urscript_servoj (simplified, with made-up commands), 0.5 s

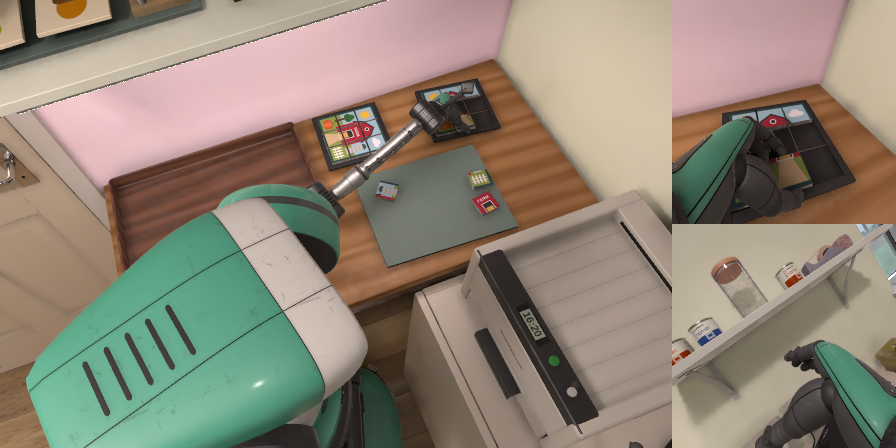R joints 13 9 3 134 26 -52 66, 518 -149 378, 60 78 -15, 79 -56 26, 96, tips 15 -12 123, 21 106 124, 4 106 125, -13 107 122, -28 104 102. L joints 6 32 35 76 5 -54 81, 433 711 27, 62 3 -79, 16 -98 8, 31, tips 15 -13 125, 15 -73 125, 7 -46 62, -10 -43 56, -22 -42 50. Torso joints 325. Base. Camera 152 -181 1096, -4 50 -87, 100 -4 -7
right: servoj([0.2226, 0.1543, 0.0457, 2.3409, 0.4600, -0.9089, 1.1458])
right: rq_move(0)
right: set_thumb([0.015, -0.012, 0.123])
right: set_index([0.021, 0.106, 0.124])
right: set_middle([0.004, 0.106, 0.125])
right: set_ring([-0.013, 0.107, 0.122])
right: set_little([-0.028, 0.104, 0.102])
left: servoj([0.1133, 0.5570, 0.6122, 1.3259, 0.0941, -0.9398, 1.4204])
left: rq_move(172)
left: set_thumb([0.015, -0.013, 0.125])
left: set_index([0.015, -0.073, 0.125])
left: set_middle([0.007, -0.046, 0.062])
left: set_ring([-0.010, -0.043, 0.056])
left: set_little([-0.022, -0.042, 0.050])
set_torso([0.325])
set_base([0.000, 0.000, 0.0000])

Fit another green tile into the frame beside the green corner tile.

left: servoj([0.1059, 0.5681, 0.6266, 1.3777, 0.1167, -0.9910, 1.4018])
left: rq_move(138)
left: set_thumb([0.015, -0.006, 0.125])
left: set_index([0.015, -0.086, 0.125])
left: set_middle([0.007, -0.045, 0.068])
left: set_ring([-0.010, -0.042, 0.059])
left: set_little([-0.022, -0.041, 0.053])
set_base([0.000, 0.000, -0.0001])
